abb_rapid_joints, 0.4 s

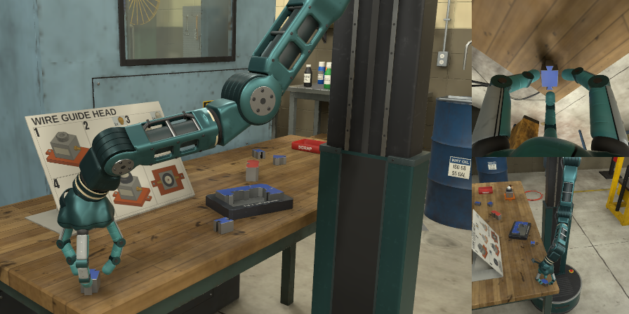R joints 24 30 51 -36 -59 -115, 508 -252 38, -1 0 -100, -24 97 0, 44, tips 0 -29 152, 27 15 152, -27 16 152. Torso joints 842. Base. Camera 1013 488 460, -76 -61 -23, -63 78 2
MoveAbsJ [23.9,29.7,50.7,-36.4,-59.1,-115.0], vmax, fine, tool0;
g_MoveTo 44.3;
Set_thumb [0.0,-29.1,152.4];
Set_index [26.7,15.4,152.1];
Set_middle [-27.2,15.7,152.4];
Set_torso [842.3];
Set_base [0.0,0.0,0.0];

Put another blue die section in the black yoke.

MoveAbsJ [23.9,30.5,46.9,-37.6,-56.6,-112.8], vmax, fine, tool0;
g_MoveTo 32.3;
Set_thumb [0.0,-26.9,152.5];
Set_index [21.5,12.7,152.1];
Set_middle [-20.5,12.2,152.4];
